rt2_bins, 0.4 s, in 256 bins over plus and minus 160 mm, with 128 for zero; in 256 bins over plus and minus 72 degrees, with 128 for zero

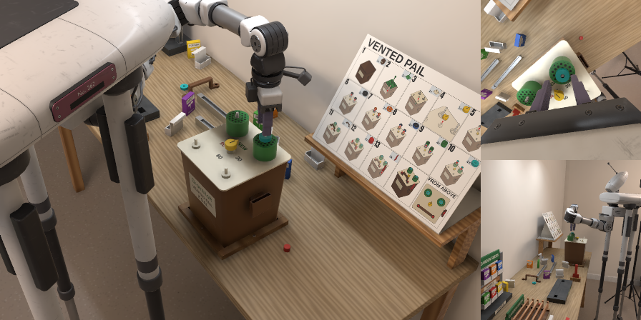R 453 -277 332, 0 0 -100, -76 -65 0, 39. Base. Camera -488 -729 1117, 66 36 -65, 49 -87 1

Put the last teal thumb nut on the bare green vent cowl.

0 128 128 128 128 128 128 165 143 163 128
